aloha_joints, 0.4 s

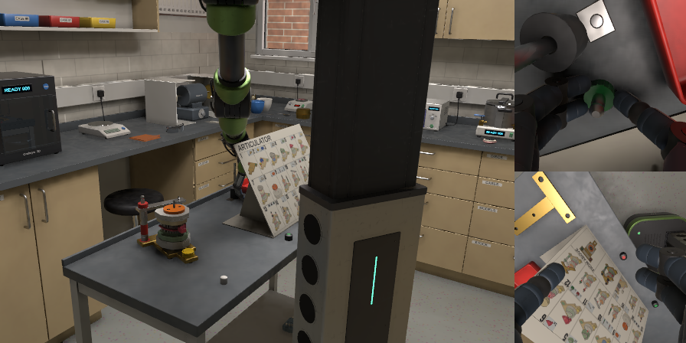R joints 32 4 134 22 -102 157, 426 -392 332, 0 0 -100, -100 -3 0, 61, tips 0 -40 146, 12 39 147, -12 38 147. L joints -25 35 32 39 -57 96, 577 -66 18, 0 8 -100, -1 -100 -8, 19, tips 0 19 145, 12 -16 146, -12 -17 146. Torso joints 837. Base. Camera -837 618 590, 85 -43 -29, -45 -89 2
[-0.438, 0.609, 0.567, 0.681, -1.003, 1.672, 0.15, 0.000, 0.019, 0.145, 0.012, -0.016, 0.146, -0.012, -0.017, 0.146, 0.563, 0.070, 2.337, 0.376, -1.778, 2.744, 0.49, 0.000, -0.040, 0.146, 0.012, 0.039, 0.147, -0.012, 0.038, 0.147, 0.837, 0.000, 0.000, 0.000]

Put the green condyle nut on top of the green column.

[-0.438, 0.594, 0.602, 0.667, -1.020, 1.690, 0.03, 0.000, 0.013, 0.143, 0.012, -0.012, 0.145, -0.012, -0.013, 0.145, 0.563, 0.070, 2.338, 0.376, -1.779, 2.745, 0.49, 0.000, -0.040, 0.146, 0.012, 0.039, 0.147, -0.012, 0.039, 0.147, 0.837, 0.000, 0.000, 0.000]
